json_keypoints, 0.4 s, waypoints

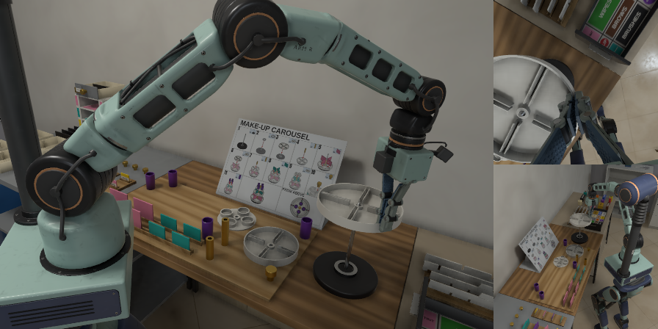R 631 -29 236, 0 2 -100, -1 -100 -2, 1. Base. Camera 159 -562 639, 25 88 -40, 97 -26 5
{"arm": {"points": [630.8, -31.8, 355.8, 631.3, -18.7, 236.0, 631.1, -39.7, 235.6]}, "base": [0.0, 0.0, 0.000]}

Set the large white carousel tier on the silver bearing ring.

{"arm": {"points": [630.2, -31.9, 226.8, 630.8, -18.6, 107.2, 630.6, -38.6, 106.6]}}
